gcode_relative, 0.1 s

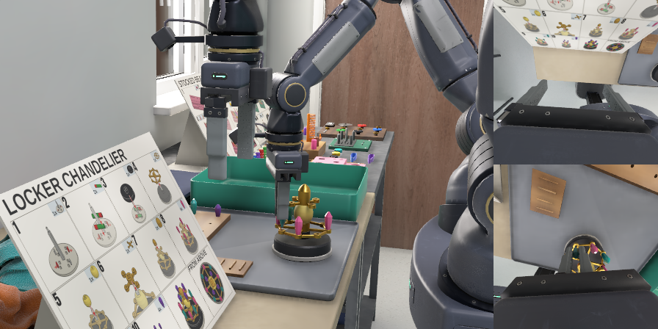R 424 -129 94, 0 0 -100, 38 -92 0, 12. L 400 280 281, 0 0 -100, 0 -100 0, 110. Base. Camera 167 1071 461, 26 -94 -22, -96 -27 2

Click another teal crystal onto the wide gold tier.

T1 G91 G1 X1.1 Y-0.5 Z-2.8 A0.0 B0.0 C0.0 S0.2
